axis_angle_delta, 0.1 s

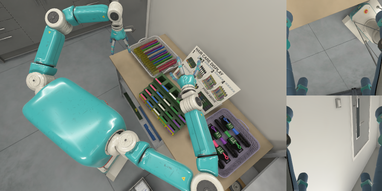R 487 -298 432, 85 51 -14, -22 58 78, 126, tips 0 -73 123, 72 0 123, 0 72 123, -72 0 123. L 487 119 348, 0 0 -100, 0 -100 0, 126, tips 0 73 123, 73 0 123, 0 -73 123, -73 0 123. Base. Camera -6 -357 981, 40 23 -89, 56 -83 4

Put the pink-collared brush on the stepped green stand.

right position: 1.6 -6.5 -3.3; rotation: -0.78 0.26 -0.57 17.7; thumb: 0.0 0.0 0.0; index: 0.0 0.0 0.0; middle: 0.0 0.0 0.0; ring: 0.0 0.0 0.0
left position: 0.0 0.0 0.0; rotation: -0.04 -0.96 -0.28 0.1
